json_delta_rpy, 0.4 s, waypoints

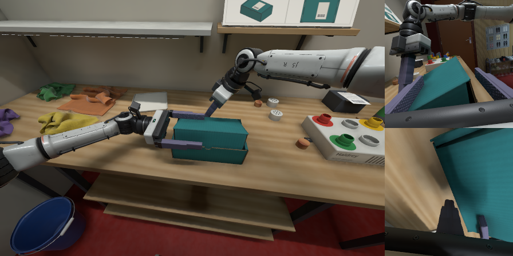R 615 14 870, 19 40 -90, -91 42 0, 0. L 479 33 911, 2 -100 0, -100 -2 -2, 128. Base. Head 8 42. Camera 152 12 1211, 74 10 -67, 14 -99 0

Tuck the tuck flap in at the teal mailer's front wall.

{"right": {"position": {"x": 1.4, "y": -2.0, "z": 4.2}}, "left": {"position": {"x": -11.6, "y": -18.8, "z": 15.4}, "rotation": {"roll": 2.4, "pitch": 1.3, "yaw": 0.5}}, "base": {"forward": 0.0, "left": -0.1, "turn_left": 0.0}}
